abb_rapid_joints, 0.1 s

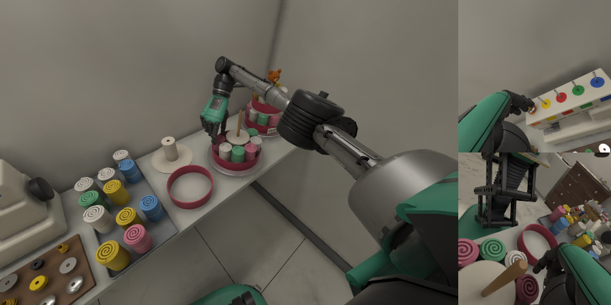R joints 84 20 -67 32 99 -109 -118, 570 -209 110, -1 -3 -100, -68 74 -1, 31, tips 15 15 124, 15 78 125, 6 44 70, -10 40 62, -22 40 56. L joints 113 105 -71 133 79 -97 54, 353 418 340, 1 0 -100, -86 -51 -1, 96, tips 15 12 123, 21 -106 124, 4 -106 125, -13 -107 122, -28 -104 102. Torso joints 239. Base. Head -24 39. Camera 135 -35 512, 62 -32 -72, -40 -91 5
T_ROB_R: MoveAbsJ [84.3,20.3,-67.2,32.0,98.9,-109.0,-117.5], vmax, fine, tool0;
T_ROB_R: g_MoveTo 31.1;
T_ROB_R: Set_thumb [14.9,14.7,124.2];
T_ROB_R: Set_index [14.7,77.7,125.4];
T_ROB_R: Set_middle [6.4,44.0,69.6];
T_ROB_R: Set_ring [-10.3,40.5,62.2];
T_ROB_R: Set_little [-21.7,40.3,56.2];
T_ROB_L: MoveAbsJ [113.4,105.1,-70.8,133.2,79.1,-97.0,53.7], vmax, fine, tool0;
T_ROB_L: g_MoveTo 96.0;
T_ROB_L: Set_thumb [15.1,12.0,123.1];
T_ROB_L: Set_index [21.1,-105.7,124.2];
T_ROB_L: Set_middle [4.0,-106.2,125.3];
T_ROB_L: Set_ring [-12.5,-106.9,121.6];
T_ROB_L: Set_little [-28.1,-104.4,102.2];
Set_torso [239.2];
Set_base [0.0,0.0,0.0];
Set_head [-23.9,39.0];

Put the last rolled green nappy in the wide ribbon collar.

T_ROB_R: MoveAbsJ [82.4,23.6,-64.7,43.3,101.3,-105.8,-104.7], vmax, fine, tool0;
T_ROB_R: g_MoveTo 37.2;
T_ROB_R: Set_thumb [14.9,10.5,124.2];
T_ROB_R: Set_index [14.7,82.2,125.4];
T_ROB_R: Set_middle [6.4,44.0,72.7];
T_ROB_R: Set_ring [-10.3,40.6,63.3];
T_ROB_R: Set_little [-21.3,39.8,58.2];
T_ROB_L: MoveAbsJ [113.3,105.1,-70.9,133.2,79.0,-96.9,53.8], vmax, fine, tool0;
